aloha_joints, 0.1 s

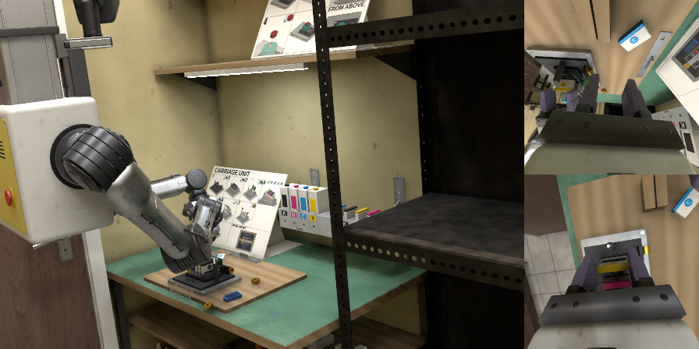R joints 37 -17 -49 59 42 -71 133, 473 246 106, -5 57 -82, 100 8 0, 49. L joints 41 33 -29 62 68 -92 91, 593 344 123, -4 -42 -91, 100 -9 0, 38. Torso joints 494. Base. Camera -376 -1344 678, 57 80 -20, 80 -59 -10
[0.721, 0.582, -0.502, 1.084, 1.181, -1.605, 1.591, 0.41, 0.645, -0.301, -0.857, 1.036, 0.737, -1.236, 2.325, 0.52, 0.494, 0.000, 0.000, 0.000]

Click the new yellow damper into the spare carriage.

[0.721, 0.582, -0.502, 1.084, 1.181, -1.605, 1.591, 0.41, 0.644, -0.300, -0.858, 1.030, 0.735, -1.232, 2.320, 0.41, 0.494, 0.000, 0.000, 0.000]
